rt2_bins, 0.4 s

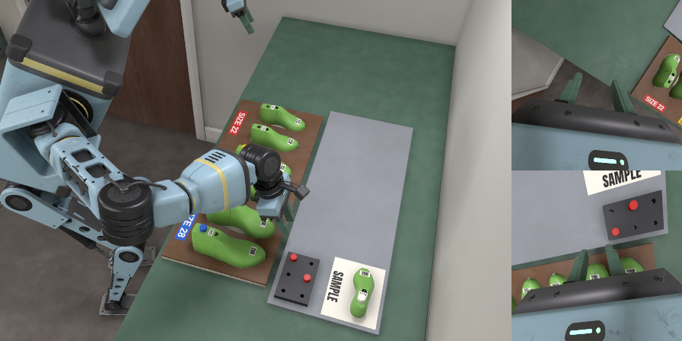R 586 -371 93, 32 -11 -94, -34 -94 0, 32. L 520 346 188, 42 0 -91, 0 -100 0, 53. Base. Camera 483 -1098 1099, 3 67 -74, 100 -4 0

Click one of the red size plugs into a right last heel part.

0 140 90 115 128 128 128 180 128 128 128 128 128 128 132 128 128 128
